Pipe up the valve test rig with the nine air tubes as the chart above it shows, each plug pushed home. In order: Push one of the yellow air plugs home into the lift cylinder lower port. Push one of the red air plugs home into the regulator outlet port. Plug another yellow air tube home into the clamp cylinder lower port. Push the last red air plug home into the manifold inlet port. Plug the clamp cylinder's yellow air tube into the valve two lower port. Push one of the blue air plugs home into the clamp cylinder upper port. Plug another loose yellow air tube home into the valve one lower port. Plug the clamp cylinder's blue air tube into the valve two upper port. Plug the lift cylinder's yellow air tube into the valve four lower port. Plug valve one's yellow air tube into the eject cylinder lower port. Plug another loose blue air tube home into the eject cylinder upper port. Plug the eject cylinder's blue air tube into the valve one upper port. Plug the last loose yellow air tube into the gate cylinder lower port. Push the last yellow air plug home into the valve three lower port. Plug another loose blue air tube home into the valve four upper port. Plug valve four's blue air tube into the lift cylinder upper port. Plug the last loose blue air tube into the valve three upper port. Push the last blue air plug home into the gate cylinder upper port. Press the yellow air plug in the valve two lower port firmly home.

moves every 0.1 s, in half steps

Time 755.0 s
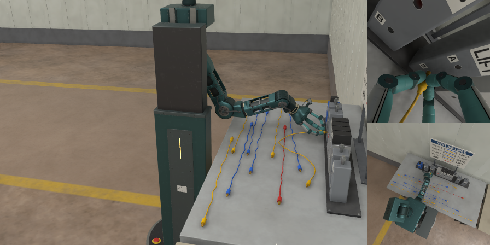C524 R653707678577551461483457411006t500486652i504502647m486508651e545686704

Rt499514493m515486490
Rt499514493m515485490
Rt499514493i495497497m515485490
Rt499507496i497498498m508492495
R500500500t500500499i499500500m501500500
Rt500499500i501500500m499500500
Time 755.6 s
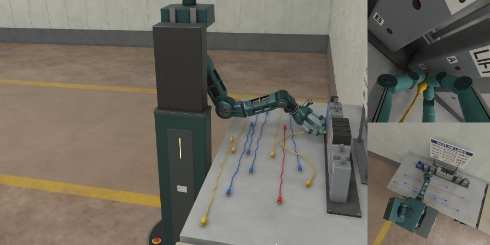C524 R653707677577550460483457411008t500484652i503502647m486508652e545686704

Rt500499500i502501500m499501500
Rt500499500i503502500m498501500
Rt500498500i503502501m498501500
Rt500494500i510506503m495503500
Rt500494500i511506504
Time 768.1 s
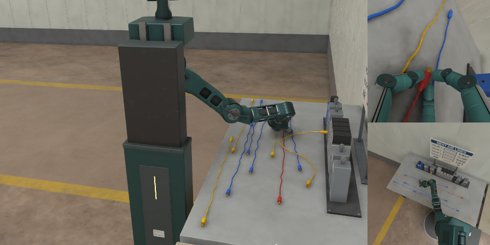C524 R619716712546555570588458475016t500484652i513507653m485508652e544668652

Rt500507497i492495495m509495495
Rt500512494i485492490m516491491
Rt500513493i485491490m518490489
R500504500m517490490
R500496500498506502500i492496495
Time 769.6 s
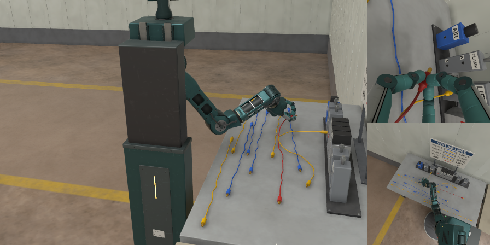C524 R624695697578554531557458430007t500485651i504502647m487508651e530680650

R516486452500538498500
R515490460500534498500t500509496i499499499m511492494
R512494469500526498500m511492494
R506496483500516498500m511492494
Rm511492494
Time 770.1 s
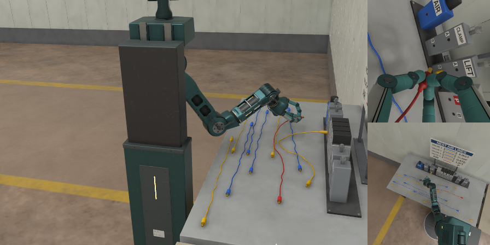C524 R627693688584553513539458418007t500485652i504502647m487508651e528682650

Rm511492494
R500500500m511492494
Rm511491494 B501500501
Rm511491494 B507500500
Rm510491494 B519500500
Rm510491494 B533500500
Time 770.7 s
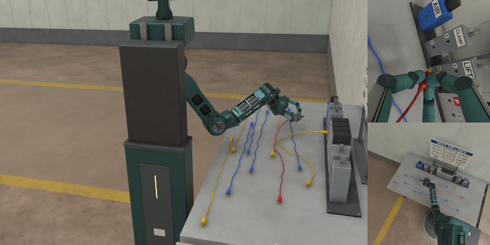C524 R628692691584553513539458418007t500485652i504502647m487508652e528682653

Rm510491494 B546500500
Rm510491494 B556500500
Rm510491494 B562500500
Rm510491494 B564500500
Rm510491494 B564500499
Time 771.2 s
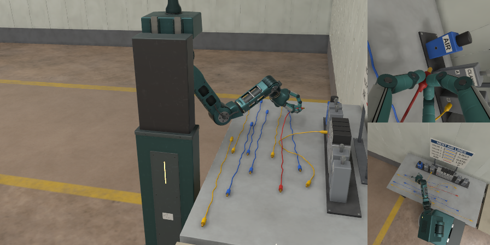C524 R636693719584553513539458418007t500485652i504502647m487508652e536682680

Rm510491494 B560500499
Rm510490494 B552500500
Ri499499500m510490494 B542500500
Rm510490494 B529500500
Rt499510495m510490493 B514500500
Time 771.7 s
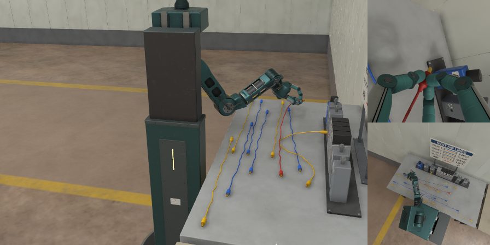C524 R643693744584553512539457418007t500485652i504502647m487508652e543682704

Rt499510495m510490493
Rt499510495i500499499m510490493
Rt499510495m510490493
Rt499510495i500499500m510490494
Rt499510495m510490494
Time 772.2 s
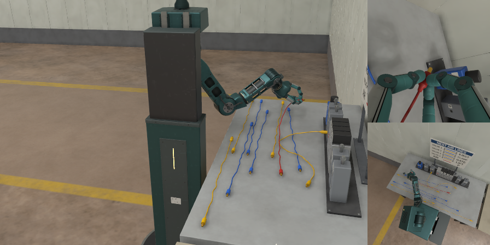C524 R643693743584553513539458418007t500485652i504502647m487507651e544682705

Rt499510495i500499500m510490494
Rt499510495i500499500m510490493
Rt499510495m510490493
Rt499510495m510490493
Rt499510495m510490493
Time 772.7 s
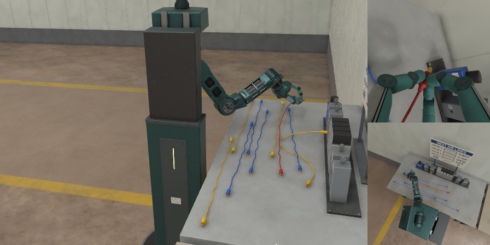C524 R643693744584553513539458418007t500485652i504502647m487507651e544682705

R500502498500504500500t499510495m510490494
R504506484500512500500t499510495i500499500m510490494
R510512469500522498500t499510495i500499500m510489494
R518522454500532498500t499510495i500499500m510489493
R529530449500538498500t499510495i500499500m510489493
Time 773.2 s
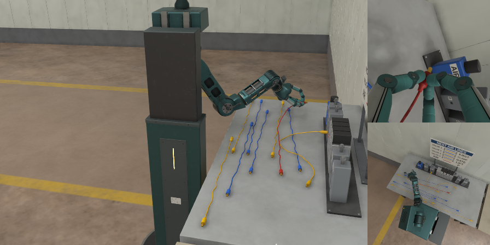C524 R645696738585552501526458413007t500485652i504502647m487508652e542683705

R540534453498540500500t499511495i500499500m510489493
R550536460498540500500t499512494i498498499m512488492
R552534470498538498500t499514493i496497497m514487490
R547526482498534498500t499514492i495496496m515486489
R534518490500526498500t499514492i495496496m515486489
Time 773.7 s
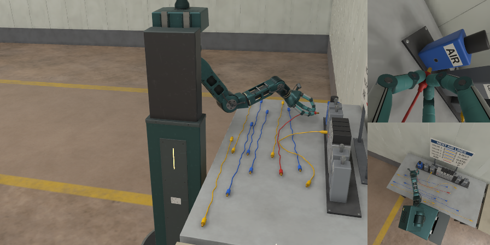C524 R656704728582551473498457410006t500485652i504502647m487507651e548679708

R521510495500516498500t499514492i496496497m515486489
R508504497500508500500t499514493i497497498m514486490
Rt499510495i502500501m510489493
Rt499510495i502500501m510489493
Rt499510495i502500501m510489493
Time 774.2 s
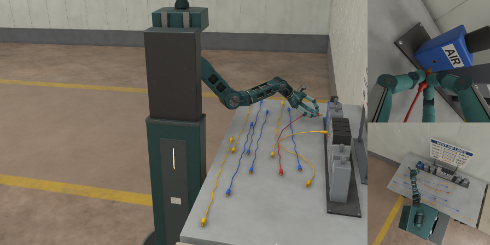C524 R660705726579551465488457411007t500485651i504502647m487507651e550676709

Rt499510495i501500500m510489493
R502500500t499510495i500499500m510489493
R510500497500502502500t499510495i500499500m510489493
R519498494501504504500t499510495i499499499m510489493
R521498493t499510495m510489493
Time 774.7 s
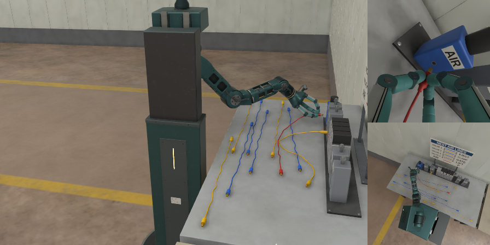C524 R662705726577552464487457411007t500485651i505503648m487507651e553674710

R517500494t499510495m510489493
R513500496t499510495m510489493
R510498497t499510495m510489493
R508500497t499510495m510489493
R508500499t499510495m510489493
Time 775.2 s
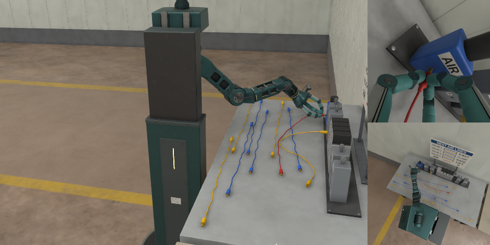C524 R665706725577553464487457411007t500485651i504502647m487508651e556672710

R508500499t499510495m510488493
R510500497t499511495m511488493
R510498497t499512494i496498498m512487491
R510500497t499513493i495497497m514486490
R508500497t499514492i494497496m515485489
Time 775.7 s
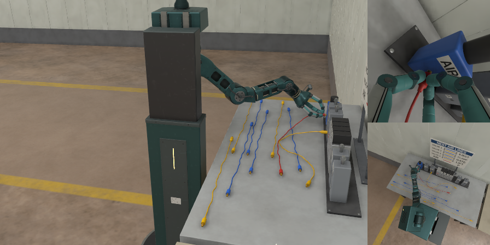C524 R667705724577553464487457411006t500485651i504502647m487507651e557670710

Rt499514493m515485490
Rt499514493m515485490
Rt499514493m514485490
Rt499511494i496498497m513489492
R502502498t500504498i498499499m505495497
R500502498t500499500i501500500m499500500
Rt500499500i501501500
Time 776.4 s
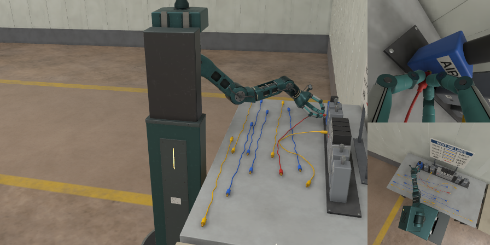C524 R667705724577553464487457411008t500484651i504502647m486508652e557671710

R500500500t500498500i502501500m499501500
R500500500t500498500i503502501m499501500
Rt500495500i507504502m496502500
Rt500494500i511506503m494503500
Rt500496501i511506504m496502501
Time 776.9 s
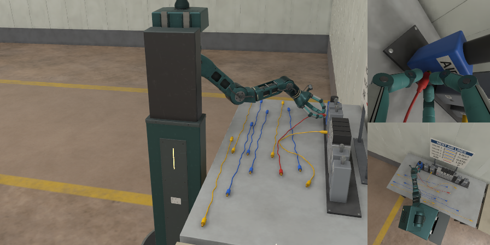C524 R667705724577553464487457411019t500479652i510506648m482510652e557671710

Rt500498501i509505504
hold
Rt500499500i503502501
Ri503502501
Ri504502501m499500500
hold
R500500500i504503502
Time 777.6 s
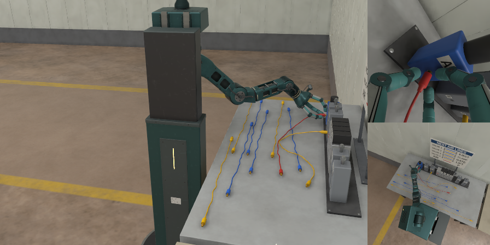C524 R667706724577553464487457411030t500476652i519511652m480512653e557671710

R496502501499494496500
R490506503497490492500t500502500i501501501m502499500
R484510502496486487500t500505500i496498500m505497500
R483510504496484485500
R484510502496486487500t500505500i495497500m505497500
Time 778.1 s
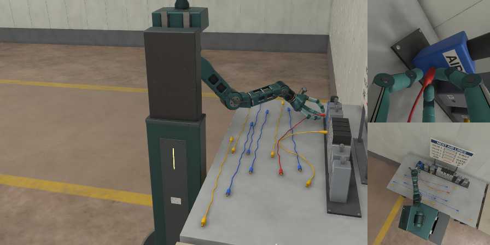C524 R664707725584545470492455411024t500480652i518510653m483510653e551676708

R488510502497488490500t500505500i495497500m505497500
R492508501t500505500i495497500m505497500
R496506499498498498500t500505500i495497500m505497500
R500502502t500505500i499499499m504498499
R500502502t500503499i494497497m505497497
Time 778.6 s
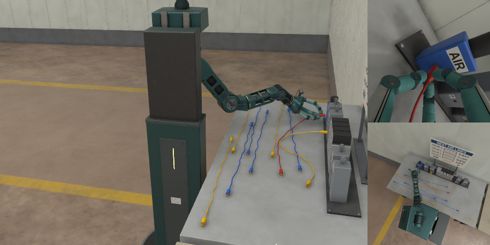C524 R662708725588541474495454411011t500488652i514508654m489506653e548679706

Rt500503497i491495495m507496495
Rt500506497i488493494m509495495
Ri488493494m510494495
Rt500507497i487492494
Ri486492493m512493494
Rt500508496i485491492m513493493
Rt500509496i484491491m514492492
R504500499t500510495i483490490m514492491
R510496497i482489489m515491490
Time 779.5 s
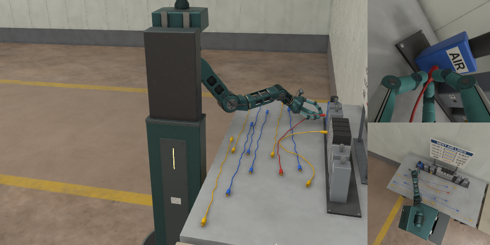C524 R662708725588541474495454411008t500489652i513507653m491505652e548679706

R517496494t500511494i481489489m517490489
R525498491t500512493i480488488m518490488
R528500489t500513493i479488487m519489488
R530500490t500514492i478487486m520489487
R525502491i477487485m521488486
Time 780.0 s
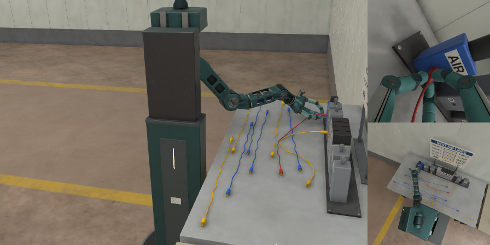C524 R664708725587541474495454411007t500490651i513507653m491505652e550677706

R519502492t500515491i476486484m522487485
R509500495
R498500500t500516490i474485482m524486483
R496500501
R496500501t500518489i472484480m525486481
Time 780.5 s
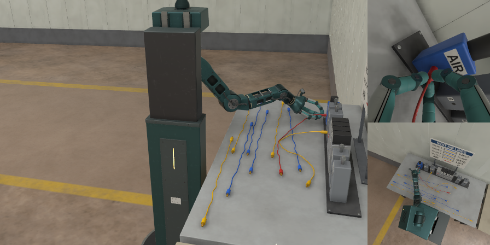C524 R664708725588541474495454411007t500490651i512507653m491505652e549678706

hold
hold
R498500502t500516491i474485482m523487483
R500500502t500506495i486492490m511493491
Rt500492500i501500498m496502499
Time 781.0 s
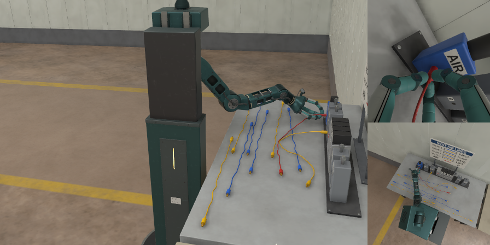C524 R664708725587541474495454411008t500489651i513507652m491505651e549678706

R498500502t500487502i508504500m489506501
R492496503t500486502i508505500m488507501
R483490504t500492502i508504501
R473480507t500498500i503502500m496502500
R462472511500498500500
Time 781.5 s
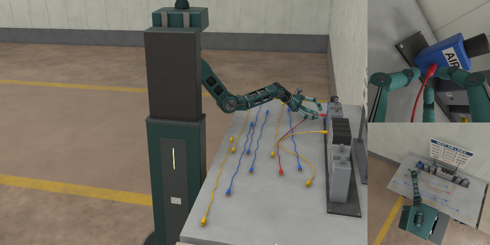C524 R660705726587541474495454411032t500476652i521512652m479512652e546680706

R451464522500488502500i499499500m501500500
R445458533502476502500
R448464546501466504500
R452476556501464506500
R457486569499464506500
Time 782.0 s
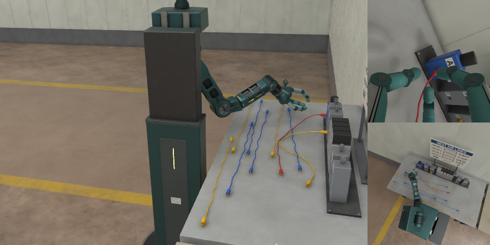C524 R646697738590544496518455413031t500477652i520512652m480512652e539684705

R458492577499462506500
R457496585499462506500
R454498591499464506500
R456500593499464506500
R456504593499462506500
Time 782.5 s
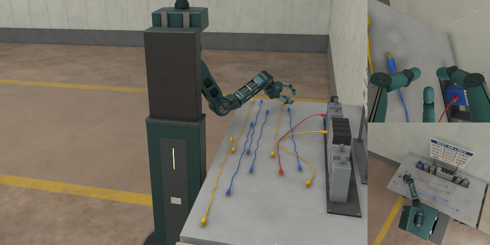C524 R635697761584549525548456424030t500477652i520512652m480512652e538684708

R460510590499462506500
R465514584497464508500
R470516579497464508500
R475518571497464506500
R480524558498466504500
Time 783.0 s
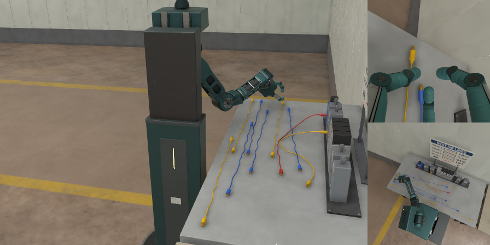C524 R626701783569554548572457445030t500477652i520512652m480512652e542680714

R488526545498470504500
R496524528499478504500
R502518514500488502500
R501512504
hold
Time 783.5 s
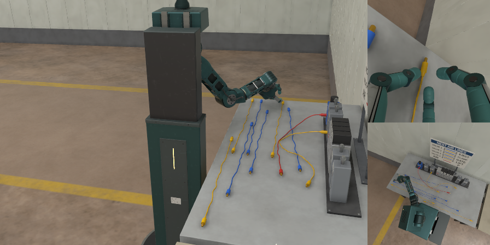C524 R625706788561555556579458455030t500477652i520512652m480512652e546677717

hold
R511502509500498502500
R524506517
R537512525500498500500
R541520529
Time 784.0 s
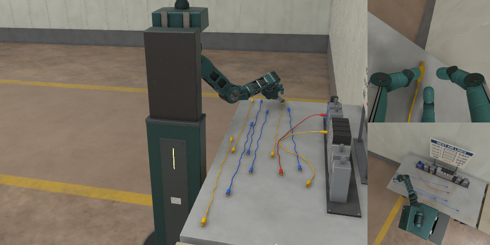C524 R630708792560556557580459457030t500477652i520512652m480512652e551673719

R535528527500498500500
R524534517
R511532507
R502522502t500502500i498499500m502499500
R498516500t500508500i493496500m506496500
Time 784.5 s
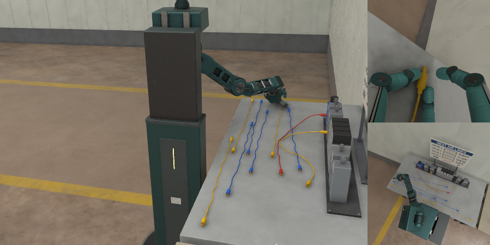C524 R635715796560556558580459457030t500477652i520511652m480512652e557665723

R500510500t500507500i495497500m505497500
R500508500t500504499i494497498m506497498
R500508500t500506496i490494494m510494494
R500508500t500509495i488493493m513493493
R500508500t500509495i489493493m513493493
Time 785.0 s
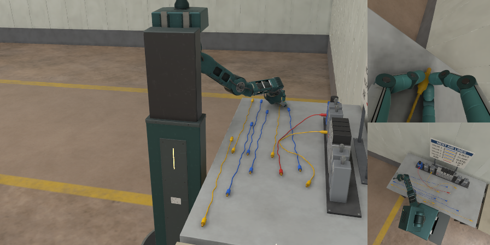C524 R635716796560555558580459457009t500484651i506503647m487508650e558664724

Rt500510495i492495495m513492493
Rt500511495m514492492
hold
hold
R498502498t500505498i498498499m507496497
R498498498t500500499i499500500m501500500
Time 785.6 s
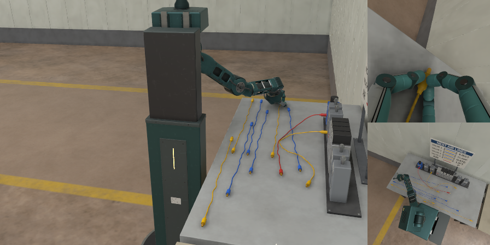C524 R635716796560556558580459457007t500485651i504502646m487508650e558664724

Rt500499500i501501500m499500500
R500498500t500499499i502501500m499501499
Rt500498500i503502501
Rt500497500i503502501m498501500
Rt500497500i503502500m497502500
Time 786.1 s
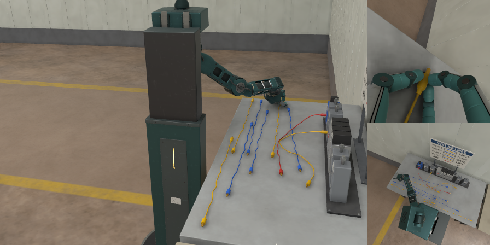C524 R635716796560556558580459457014t500481650i507504647m484509650e557665723

Rt500497500m498501500
Rt500497500
Rm501500500
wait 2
R496500498t500499501
R493500495t500497502i508505506m498501502
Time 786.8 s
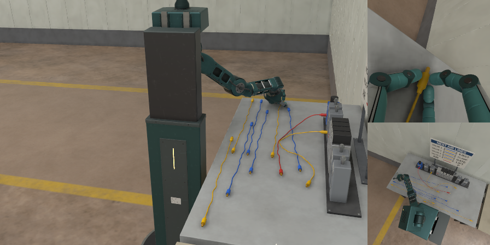C524 R634716795560556558580459457017t500479650i509505646m483510650e557665723

Rt500503502i506504506m503498502
R496502499t500508502m506496502
R500506500t500508501i499500502m503498501
R502508500t500499501i497498501m500500499
R502508500m499500499
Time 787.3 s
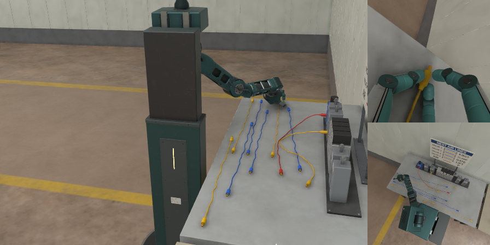C524 R633716795560555558580458457016t500484653i513508653m485509652e556666723

R500510500t500505498i497498498m506497498
Rt500511496i491495494m513493495
Rt500516493i485491490m519489490
Rt500516492i486492490m520489488
Ri492495494
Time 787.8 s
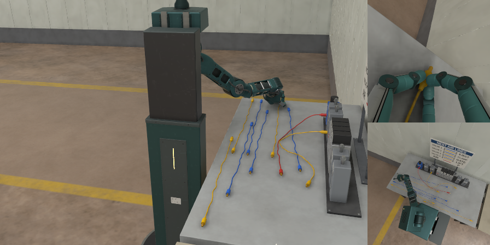C524 R634716795560555558580458457006t500486652i504502647m487508652e556666723

R500506500i493496496m519489489
R500498500
R498488498498504502500
R501470492500512500500t500513494i497498498m516490491
R500456484500520498500t500511495i500500499m513492493
R501448464500528498500m513492493
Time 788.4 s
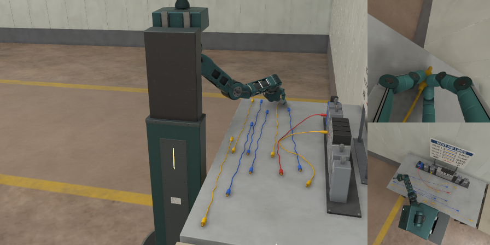C524 R634712794563556554578459453006t500485652i503502647m487508652e553670722

R499446443502532498500m513492493
R502452420502536498500t500512494i498499499m514491492
R507462402500540498500t500514493i497498498m516490490
R508472392500540498500t500515492i495497497m518489489
R508480388500536498500t500516492m519488489
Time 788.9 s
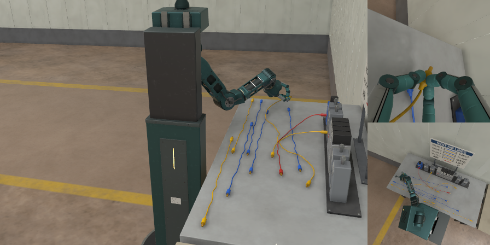C524 R635700771578555530557458429006t500486652i503502646m487508652e543680713

R508488388500534498500m518488488
R508494388500534498500m518488488
R510498388500532498500m518488488
R513500387500532498500m518488489
R515504387498534498500t500511494i501500501m513491493
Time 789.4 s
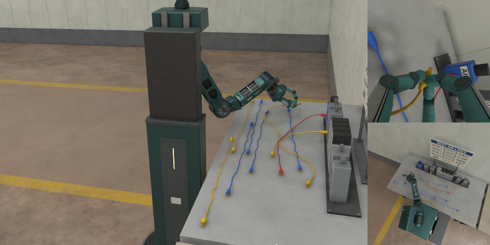C524 R637698744584554509536458416005t500486652i503502646m487507652e537685704

R515510387498536498500m512491493
R520514392498538498500t500512494m514490492
R524516394500538498500m513490492
R530520405498538498500i499499500m514490492
R535522418498538498500i501500500m512490492
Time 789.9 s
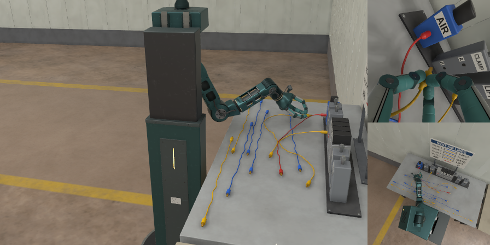C524 R644702712582552478503457410006t500486652i503502647m487508652e536687698

R538522440498532498500i499499500m513490492
R538520458498526498500t500514493i498498499m515488491
R531518476500518498500t500515492i496497497m517487489
R522510489500510498500t499516491m518487488
R511506495500504500500t499514493i498499499m515488491
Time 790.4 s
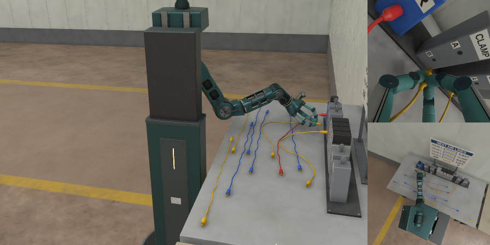C524 R652706701577551461484457411005t500486652i503502647m487508652e541684698

Rt499511495i501500501m512490493
Rm512490493
Rt499512494m512489492
Rt499512494m512489493
R506498497500492500500t499512494m512489493
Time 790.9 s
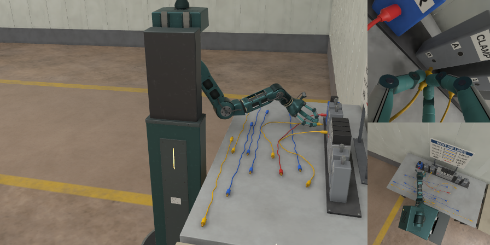C524 R652707701576551461483457411006t500485653i503502647m487508652e542684698

R515498494500484500500t499512494m512489493
R517498494t499512494m512489493
R515500496t499512494m512489493
R512500498500498500500t499512494m512489493
R511498495t499512494m512489492
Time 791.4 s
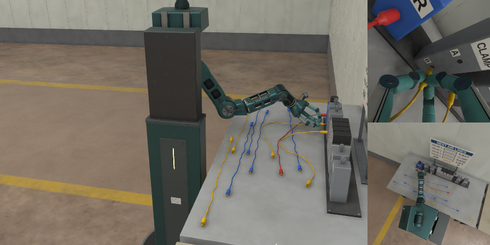C524 R656707700579551466490457410006t500485653i503502647m487508653e544682697

R509500495t499512494m512489492
R508500497t499512494m512489492
R508498497t499512494m512489493
R510498497t499513493i499499499m512488492
R510500497t499514493i497498498m514487491
